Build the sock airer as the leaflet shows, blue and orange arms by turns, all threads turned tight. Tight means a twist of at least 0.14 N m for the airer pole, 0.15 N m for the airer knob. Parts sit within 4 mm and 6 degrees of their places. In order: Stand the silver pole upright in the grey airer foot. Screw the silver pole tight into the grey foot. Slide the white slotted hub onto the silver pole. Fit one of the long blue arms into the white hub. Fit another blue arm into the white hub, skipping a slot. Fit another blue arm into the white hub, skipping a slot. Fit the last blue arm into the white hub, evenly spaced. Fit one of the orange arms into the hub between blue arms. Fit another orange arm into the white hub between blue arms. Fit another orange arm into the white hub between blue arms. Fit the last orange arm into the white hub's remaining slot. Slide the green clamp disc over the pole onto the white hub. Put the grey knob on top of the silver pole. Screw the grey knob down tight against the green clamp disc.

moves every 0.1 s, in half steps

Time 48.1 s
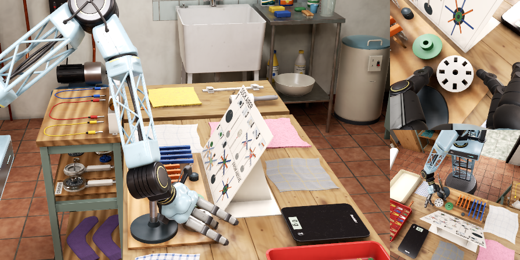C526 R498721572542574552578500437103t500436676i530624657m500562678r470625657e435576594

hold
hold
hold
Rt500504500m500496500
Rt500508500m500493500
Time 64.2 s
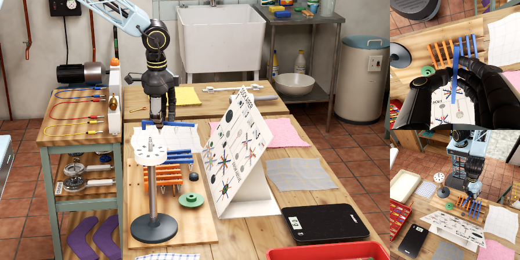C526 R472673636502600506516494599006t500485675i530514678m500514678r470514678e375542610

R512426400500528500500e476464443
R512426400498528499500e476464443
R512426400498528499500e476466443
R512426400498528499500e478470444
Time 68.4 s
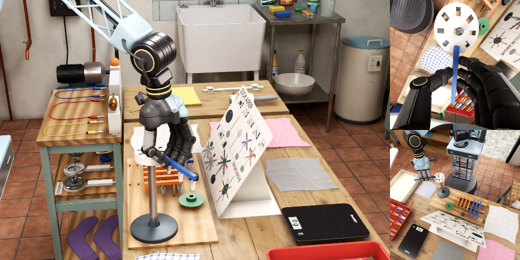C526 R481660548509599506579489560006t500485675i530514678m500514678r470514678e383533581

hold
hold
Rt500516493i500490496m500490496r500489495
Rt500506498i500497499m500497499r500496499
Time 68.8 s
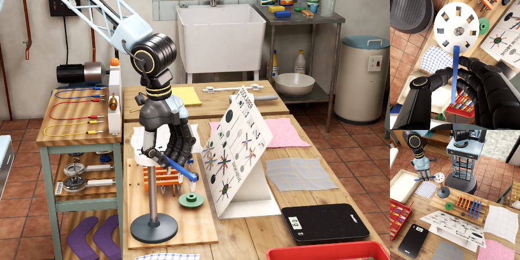C526 R481661548509599507579488560006t500485675i530514678m500514678r470514678e383533581

Rt500499500i500501500m500501500r500501500
hold
Rt500499500i500501500m500501500
Ri500501500m500501500r500501500
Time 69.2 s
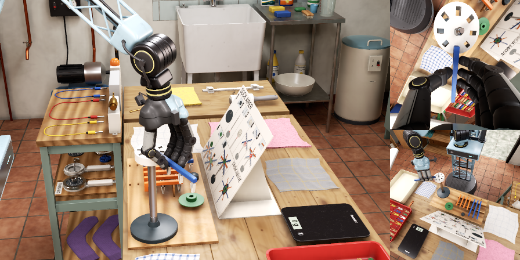C526 R481661548509599507579488560010t500482676i530516678m500516678r470516679e383533581

R500494500t500498500i500503500m500503500r500503500
R499484502t500496499i500504499m500504499r500505499
R499464504t500496499r500503499
R499450514t500497500i500502500m500502500r500502500e471488495
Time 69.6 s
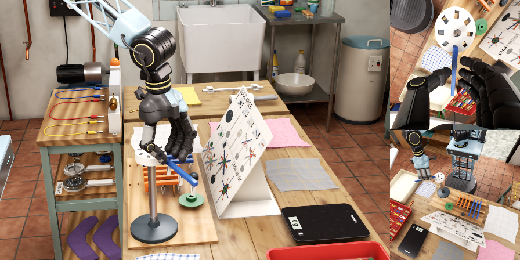C526 R481655549510599507579488560017t500479675i530519677m500519677r470519678e380532580

R494442546499492502500e458486498
R490440581499486502500e450484496
R488448605497480500500e450488499
R486466614497476500500e462492506
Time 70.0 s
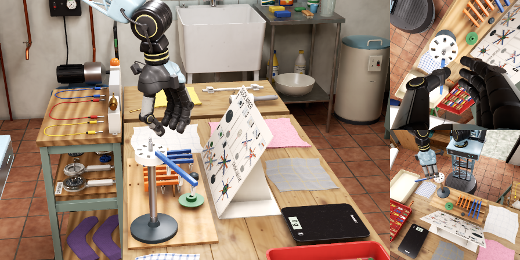C526 R479644566509599506572489569018t500478676i530520678m500520678r470520678e370529579

R487496620498474503500
R487520620499472502500
R488542615499470502500
R485552610499470502500e512520550
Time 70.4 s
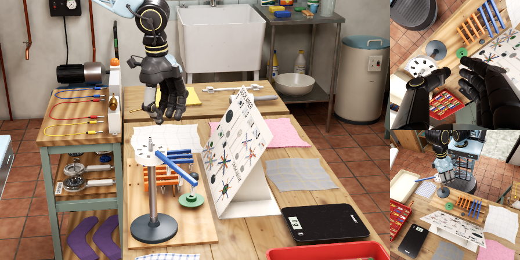C526 R477649591506600505556492583018t500478676i530520678m500520678r470520678e368530585

R487562607499468502500e515524558
R487568604499468502500e519526556
R489570598499468502500e523528554
R489572598502468501500e526530554
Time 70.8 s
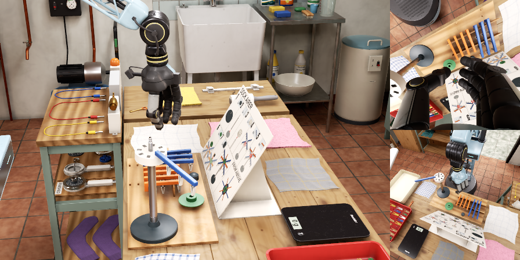C526 R474664614503600505534495594018t500478676i530520678m500520678r470520678e372535598

R488574600502468501500e526534554
R488574600502468501500e525536555
R489572598500468500500
R489572598500470500500
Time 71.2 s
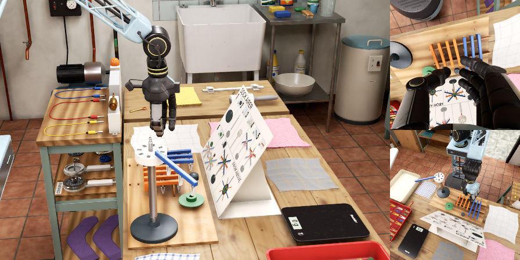C526 R472679635501600504511496599018t500478676i530520678m500520678r470520678e378543610

R489572598502472501500
R489572598502474501500e524548557
R490570594502478501500e518550558
R487564587503482500500e516548551
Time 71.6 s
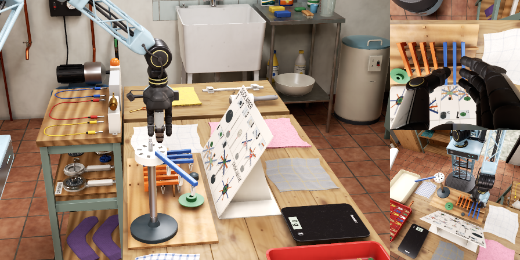C526 R469695656499600504493496600018t500478676i530520678m500520678r470520678e383554623

R493546563503488500500
R496528540503492500500
R499512517
hold
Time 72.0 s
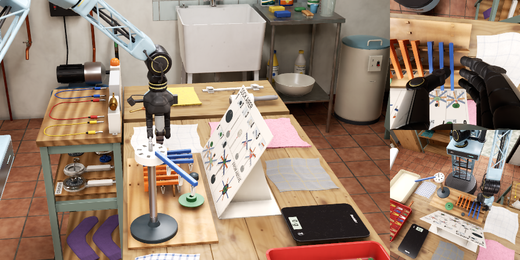C526 R468700664499600505488495599018t500478676i530520678m500520678r470520678e385560629

R501498498500500500500
hold
R500500500
hold
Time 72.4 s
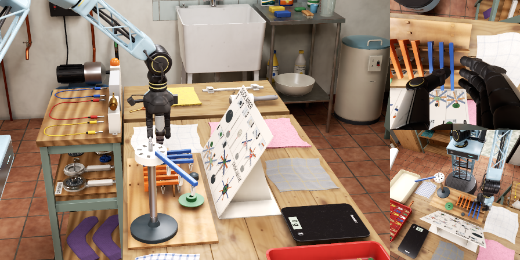C526 R468700664499600505488495599018t500478676i530520678m500520678r470520678e385560629

R500506497501498498500
R501516498501496498500
R500530497500494500500
R501542496500490500500
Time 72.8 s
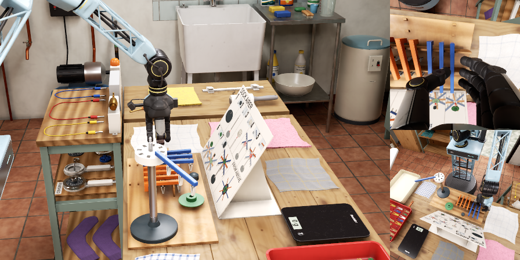C526 R469705663499600505484495599018t500478676i530520678m500520678r470520678e386561629

R500542497
R500532500
R499522504
R498516506
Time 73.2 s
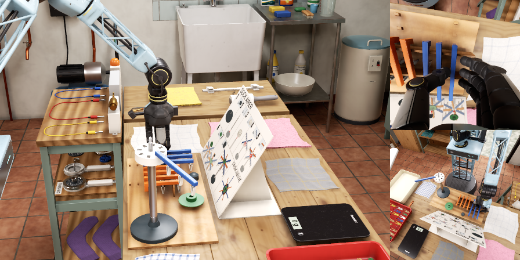C526 R468711664499600505482495598018t500478676i530520678m500520678r470520678e390564630

R498512506
R499508504
R500508503e498508509
hold
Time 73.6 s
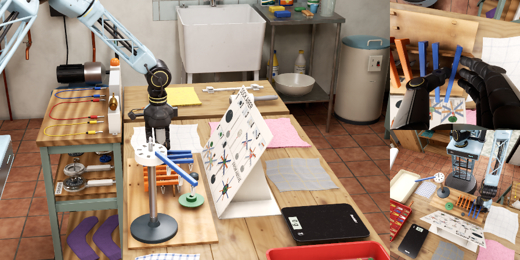C526 R468712665499600505482495598018t500478676i530519677m500520678r470518677e390565632

Ri500501501r500502501
R500508500r500503501
Rr500504501
Ri500502501
Rt500501500i500501501m500498500r500501501
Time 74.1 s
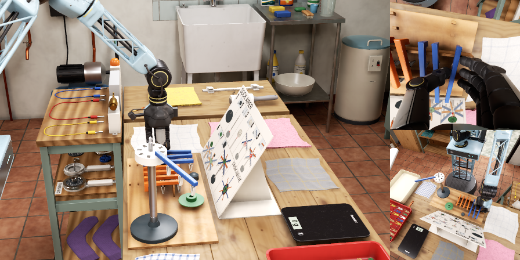C526 R468712665499600506482494598018t500478676i530519677m500520678r470518677e390566632

R500504500t500505500i500497501m500495500r500498501
hold
Rt500505500i500497501m500495500r500497501
R501504498t500505500i500496500m500495500r500496500
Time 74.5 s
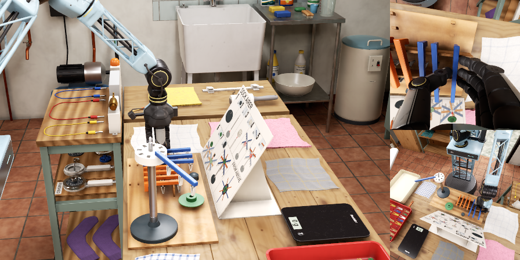C526 R468712665499600506482494598010t500482676i530517678m500516678r470516678e390565632

Rt500500501i500495500m500498500r500496500
Rt500499500i500495500m500500499r500495500
Rt500505498i500498500m500497499r500499500
R501506496t500515494i500495498m500492497r500495498
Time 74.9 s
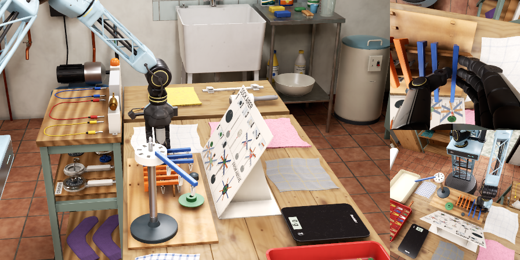C526 R468712666499600506482494598009t500482676i530515678m500515678r470514678e390565632

Rt500523490i500490496m500488496r500491496
Rt500524488i500488495m500486495r500488495
Ri500487495
R500502497t500522489m500485494
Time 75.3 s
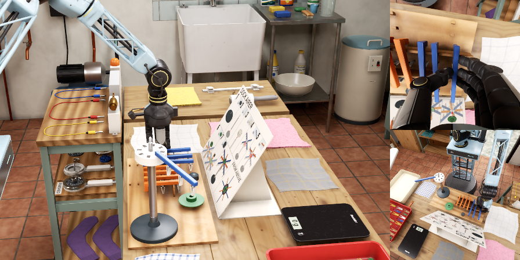C526 R468712665499600506482494598006t500485675i530515678m500514678r470514678e390565632

R500494497
R500478497
R501446496
R498420486500506500500e469460475
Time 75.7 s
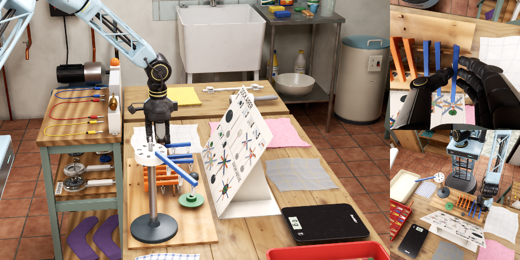C526 R468705664499600505483495598006t500485675i530515678m500514678r470514678e388562630

R495404461499522502500e456448465
R491400437499538502500e451442456
R491396421497550500500e447440451
R489398417496556502500e446444452
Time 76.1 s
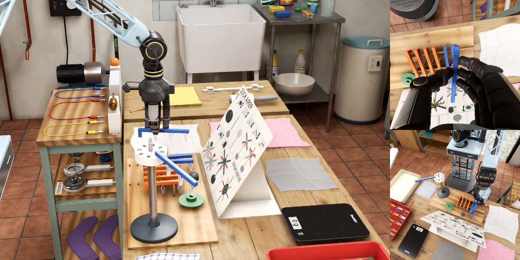C526 R466683651500600505512495599006t500485675i530515678m500514678r470514678e377550620

R488398419496562505500e446450452
R489400417496568505500e446456452
R490398416496572502500e446458452
R490398416496574502500e446460452
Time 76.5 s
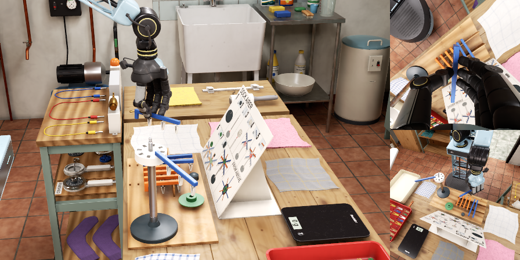C526 R464662633501600504559497581006t500485675i530515678m500514678r470514678e366540609

R490402413496576502500e449464452
R489408407496578502500e453470450
R487414400494578501500e456472450
R486422395494578501500e457474451
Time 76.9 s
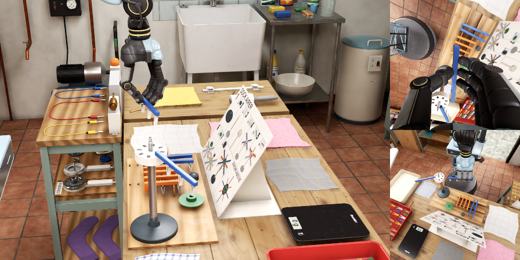C526 R461643613501600501593498536006t500485675i530515678m500514678r470514678e355532597

R487434388497578500500e461478456
R484446381497578500500e462486467
R484462375496576499500e466494488
R482476374496574499500e472504513
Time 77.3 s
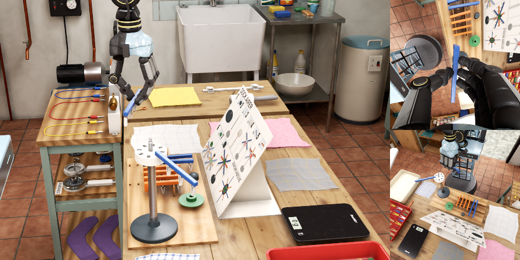C526 R457633587502600499598498480006t500485675i530515678m500514678r470514678e347528589

R485490371497570498500e485510532
R485502371497568498500e499514537
R485516371497564498500
R487532380497558498500
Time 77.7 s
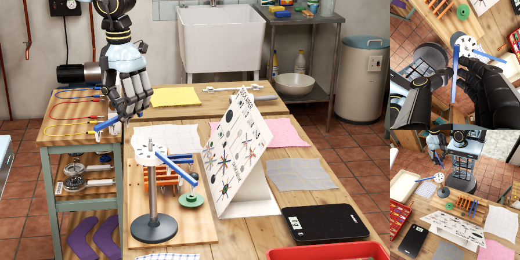C526 R453635560503600498577497437006t500485675i530515678m500514678r470514678e346530594

R492562417496548499500
R495584461497538500500t500521490m500484494r500487495
R499570489498522499500
R500540497
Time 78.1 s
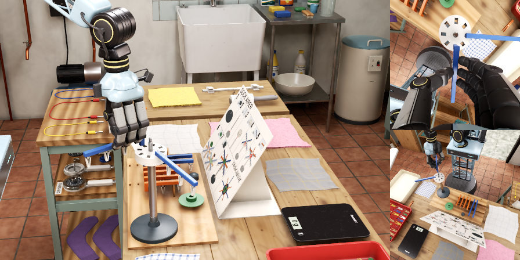C526 R452649553502600497561496421005t500485675i530515678m500514678r470514678e354532598

R500514497498502499500
R500504500
hold
hold
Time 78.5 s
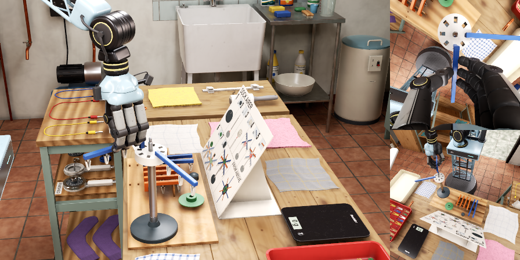C526 R452650553502600496561496421005t500485675i530515678m500514678r470514678e355532599

R501502498
R498506499497498500500
R497508498496498499500
R497510498496498499500
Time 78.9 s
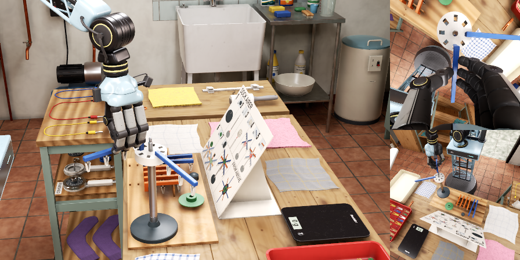C526 R452652552503600494561494421005t500485675i530515678m500514678r470514678e355533599

R497512498
R498514499
R500512500
R500512500
